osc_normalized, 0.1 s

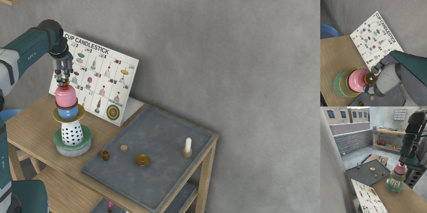R 198 470 322, -6 -23 -97, 28 93 -24, 22, tips 15 21 124, 15 73 125, 7 44 72. Base. Camera 422 -650 1121, 8 76 -64, 100 -9 3

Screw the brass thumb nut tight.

[-0.002, -0.002, -0.001, 0.010, -0.149, 0.316, 0.65, 0.001, 0.015, 0.000, 0.000, -0.011, 0.003, 0.000, 0.000, 0.000, 0.000, 0.000, 0.000]
